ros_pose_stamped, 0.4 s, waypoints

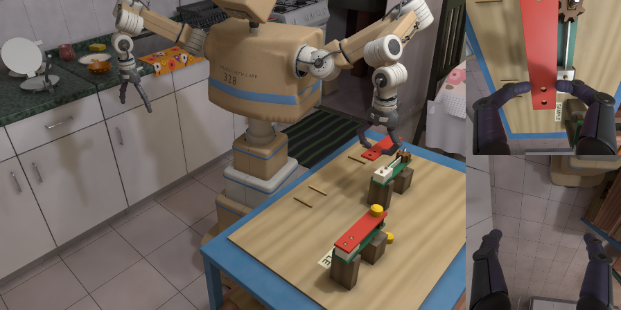R 372 -309 1017, 0 0 -100, 0 100 0, 126, tips 0 -74 146, 0 74 147. L 182 535 982, 0 -1 -100, 18 98 -1, 33, tips 0 25 131, 0 -25 131. Base. Camera 1198 795 1630, -66 -52 -55, -59 81 -6
right_pose: {position: {x: 0.3717, y: -0.3089, z: 1.0168}, orientation: {x: 0.000, y: -1.000, z: 0.002, w: 0.002}}
right_gripper: {position: 0.1261}
right_thumb: {thumb_x: 0.0000, thumb_y: -0.0744, thumb_z: 0.1461}
right_index: {index_x: 0.0000, index_y: 0.0736, index_z: 0.1467}
left_pose: {position: {x: 0.1824, y: 0.5347, z: 0.9819}, orientation: {x: 0.088, y: 0.996, z: -0.004, w: 0.001}}
left_gripper: {position: 0.0330}
left_thumb: {thumb_x: 0.0000, thumb_y: 0.0249, thumb_z: 0.1308}
left_index: {index_x: 0.0000, index_y: -0.0247, index_z: 0.1307}
base: {forward: 0.0000, left: 0.0000, turn_left: 0.000}

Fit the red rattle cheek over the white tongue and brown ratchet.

right_pose: {position: {x: 0.3692, y: -0.3137, z: 1.0163}, orientation: {x: 0.000, y: -1.000, z: -0.001, w: 0.001}}
left_pose: {position: {x: 0.1799, y: 0.5303, z: 0.9849}, orientation: {x: 0.088, y: 0.996, z: -0.001, w: 0.002}}
left_gripper: {position: 0.0182}
left_thumb: {thumb_x: 0.0000, thumb_y: 0.0059, thumb_z: 0.1198}
left_index: {index_x: 0.0000, index_y: 0.0033, index_z: 0.1137}
base: {forward: 0.0062, left: 0.0081, turn_left: 0.002}
